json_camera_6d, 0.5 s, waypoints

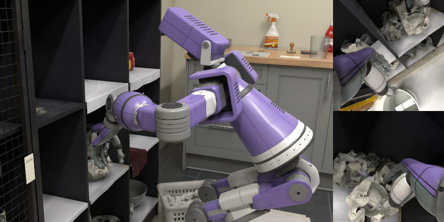R -302 156 1644, -25 91 32, -93 -32 18, 66, tips 15 6 124, 21 88 125, 4 87 125, -12 88 122. L -190 179 1344, 28 95 16, 89 -19 -42, 55, tips 15 -12 124, 21 -82 125, 4 -82 125, -12 -83 122. Camera 1245, 2 -96 -27
{"right": {"position": [-0.302, 0.156, 1.644], "rotation": [-0.268, 0.256, -0.929, -0.930, -0.319, 0.180], "gripper": 0.066, "thumb": [0.015, 0.006, 0.124], "index": [0.021, 0.088, 0.125], "middle": [0.004, 0.087, 0.125], "ring": [-0.012, 0.088, 0.122]}, "left": {"position": [-0.190, 0.179, 1.344], "rotation": [0.372, -0.258, 0.892, 0.886, -0.187, -0.424], "gripper": 0.055, "thumb": [0.015, -0.012, 0.124], "index": [0.021, -0.082, 0.125], "middle": [0.004, -0.082, 0.125], "ring": [-0.012, -0.083, 0.122]}}

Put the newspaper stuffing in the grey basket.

{"right": {"position": [-0.322, 0.233, 1.668], "rotation": [-0.302, 0.256, -0.918, -0.940, -0.241, 0.242], "gripper": 0.067, "thumb": [0.015, 0.007, 0.124], "index": [0.021, 0.087, 0.125], "middle": [0.004, 0.087, 0.125], "ring": [-0.012, 0.087, 0.122]}, "left": {"position": [-0.190, 0.179, 1.344], "rotation": [0.372, -0.258, 0.891, 0.886, -0.188, -0.424], "gripper": 0.054, "thumb": [0.015, -0.013, 0.124], "index": [0.021, -0.081, 0.125], "middle": [0.004, -0.082, 0.125], "ring": [-0.012, -0.083, 0.122]}}
